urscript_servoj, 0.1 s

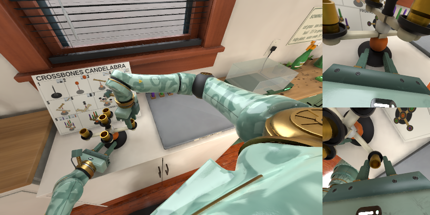R joints 75 31 -72 101 -151 121 163, 486 -126 110, 0 1 -100, 66 -75 -1, 38. L joints 18 20 -38 98 64 -29 150, 500 0 27, 57 -76 -30, -80 -60 0, 41. Torso joints 277. Base. Head -37 48. Camera 153 -47 551, 54 -40 -74, -60 -80 0
servoj([1.3115, 0.5397, -1.2537, 1.7624, -2.6337, 2.1048, 2.8403]) # right
rq_move(166) # right
servoj([0.3182, 0.3413, -0.6580, 1.7161, 1.1087, -0.5036, 2.6124]) # left
rq_move(160) # left
set_torso([0.277])
set_base([0.000, 0.000, 0.0000])
set_head([-0.6388, 0.8334])

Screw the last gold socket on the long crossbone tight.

servoj([1.3524, 0.5475, -1.3085, 1.7559, -2.5689, 2.0494, 2.5845]) # right
servoj([0.3201, 0.3343, -0.6591, 1.6994, 1.0982, -0.5186, 2.6209]) # left
rq_move(162) # left
set_base([0.000, 0.000, 0.0005])
set_head([-0.6375, 0.8338])
